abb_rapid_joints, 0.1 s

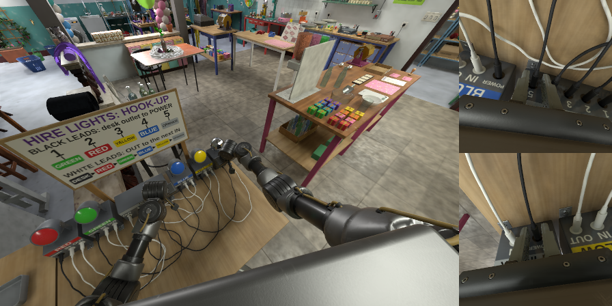R joints 39 -1 -22 53 -36 -66 32, 663 -87 49, 31 13 -94, -41 91 0, 21. L joints 10 7 -22 97 17 -86 31, 527 211 48, 35 7 -93, -41 91 -9, 21. Torso joints 936. Base. Camera 127 -16 769, 65 -14 -75, -21 -98 0
T_ROB_R: MoveAbsJ [38.9,-1.1,-21.8,53.1,-35.8,-66.0,31.8], vmax, fine, tool0;
T_ROB_R: g_MoveTo 21.2;
T_ROB_L: MoveAbsJ [10.2,6.9,-22.4,97.2,17.3,-86.3,30.7], vmax, fine, tool0;
T_ROB_L: g_MoveTo 21.3;
Set_torso [935.8];
Set_base [0.0,0.0,0.0];

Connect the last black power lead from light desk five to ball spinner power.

T_ROB_R: MoveAbsJ [38.8,-1.1,-21.5,53.5,-36.1,-66.3,31.9], vmax, fine, tool0;
T_ROB_L: MoveAbsJ [10.3,7.0,-22.5,97.5,17.3,-86.7,30.8], vmax, fine, tool0;
Set_base [0.1,0.0,0.0];
